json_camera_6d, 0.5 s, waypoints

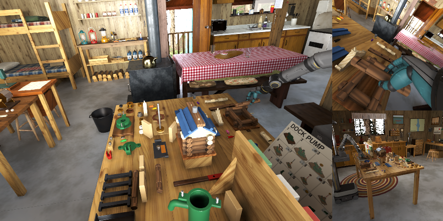R 544 -55 1197, -22 86 45, -11 -48 87, 22, tips 13 22 104, 18 56 105, 4 56 105. Base. Camera 1545, -6 -87 -49
{"arm": {"position": [0.544, -0.055, 1.197], "rotation": [-0.968, -0.142, -0.204, -0.112, -0.483, 0.869], "gripper": 0.022, "thumb": [0.013, 0.022, 0.104], "index": [0.018, 0.056, 0.105], "middle": [0.004, 0.056, 0.105]}, "base": [0.000, 0.000, 0.000]}

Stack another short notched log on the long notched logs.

{"arm": {"position": [0.544, -0.055, 1.198], "rotation": [-0.969, -0.142, -0.204, -0.112, -0.482, 0.869], "gripper": 0.007, "thumb": [0.015, 0.036, 0.100], "index": [0.017, 0.047, 0.103], "middle": [0.004, 0.051, 0.103]}, "base": [0.000, 0.013, 0.000]}
